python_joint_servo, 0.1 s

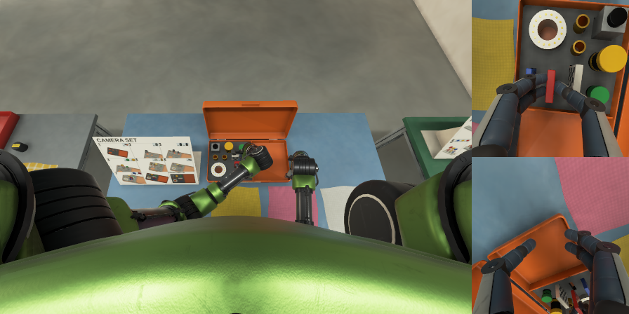R joints 6 -27 119 -14 -54 -158, 349 -272 113, 0 0 -100, -92 40 0, 45, tips 0 -32 145, 12 30 147, -12 30 147. L joints -52 4 87 -40 -82 -133, 391 -19 98, -6 34 -94, 100 1 -6, 7, tips 0 12 145, 12 -12 146, -12 -11 147. Torso joints 823. Base. Head 0 69. Camera 88 -1 953, 36 0 -93, 0 -100 0
right.servo_j([0.108, -0.475, 2.074, -0.243, -0.942, -2.760])
right.gripper.move(0.045)
right.move_thumb(0.000, -0.032, 0.145)
right.move_index(0.012, 0.030, 0.147)
right.move_middle(-0.012, 0.030, 0.147)
left.servo_j([-0.899, 0.065, 1.523, -0.699, -1.423, -2.318])
left.gripper.move(0.007)
left.move_thumb(0.000, 0.012, 0.145)
left.move_index(0.012, -0.012, 0.146)
left.move_middle(-0.012, -0.011, 0.147)
torso.move(0.823)
base.move(0.000, 0.000, 0.000)
head.move(0.000, 1.199)

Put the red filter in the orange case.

right.move_index(0.012, 0.031, 0.147)
right.move_middle(-0.012, 0.031, 0.147)
left.servo_j([-0.898, 0.068, 1.478, -0.703, -1.388, -2.290])
left.gripper.move(0.000)
left.move_thumb(0.000, -0.002, 0.139)
left.move_index(0.012, -0.001, 0.142)
left.move_middle(-0.012, 0.002, 0.141)
head.move(0.000, 1.197)
